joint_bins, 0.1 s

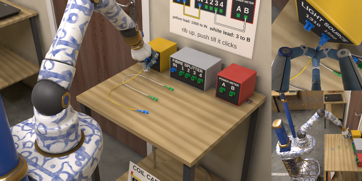R joints -13 43 -6 95 -14 16 113, 672 66 50, 47 -5 -88, -3 -100 5, 1, tips 0 -11 133, 2 5 132, -9 3 132. Torso joints 500. Base. Camera -520 -758 868, 67 51 -55, 58 -81 -4

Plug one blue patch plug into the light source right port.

127 127 128 129 128 128 128 40 128 126 128 131 129 129 126 130 129 128 128 128 128
